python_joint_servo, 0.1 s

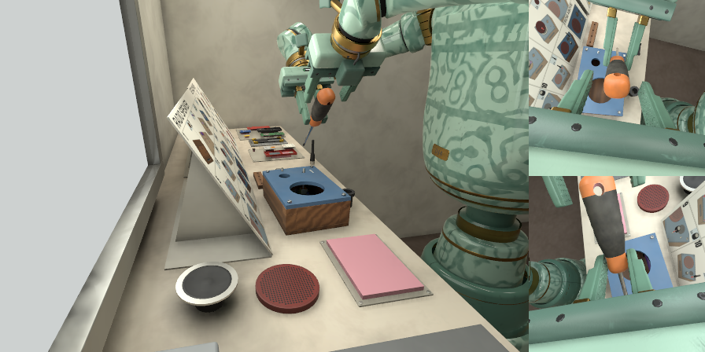R joints 70 36 -66 108 119 -78 -13, 428 -14 1020, -11 70 -71, 99 14 -1, 26. L joints 94 50 -86 123 113 -55 1, 420 49 1074, 10 -71 -70, -99 -13 -1, 60. Torso joints 337. Base. Camera 556 629 1145, -3 -93 -37, -100 4 -3
right.servo_j([1.228, 0.629, -1.146, 1.890, 2.080, -1.362, -0.225])
right.gripper.move(0.026)
left.servo_j([1.639, 0.876, -1.503, 2.145, 1.973, -0.964, 0.022])
left.gripper.move(0.060)
torso.move(0.337)
base.move(0.000, 0.000, 0.000)

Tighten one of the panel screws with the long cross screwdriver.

right.servo_j([1.228, 0.629, -1.145, 1.890, 2.082, -1.362, -0.225])
right.gripper.move(0.000)
left.servo_j([1.604, 0.816, -1.526, 2.125, 1.878, -0.925, 0.061])
